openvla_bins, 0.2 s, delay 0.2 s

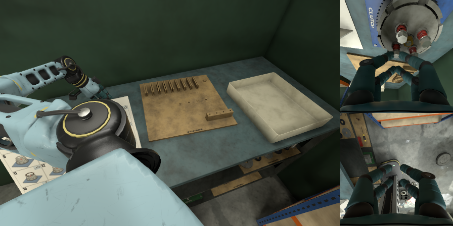R 462 314 207, 0 66 75, 25 73 -64, 15, tips 19 -16 131, 19 15 131, -19 16 131, -19 -16 131. L -293 -62 741, 37 44 82, -48 -66 58, 6, tips 19 11 129, 19 -11 130, -19 -6 130, -19 4 130. Base. Head 58 49. Camera 637, 0 -66 -75

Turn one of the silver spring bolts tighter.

128 128 128 128 128 128 34 128 128 128 128 128 128 128 128 128 128 128 128 128 129 127 129 145 146 0 128 128 128 128 128 128 128 128 128 128 128 128 128 128 128 128 128
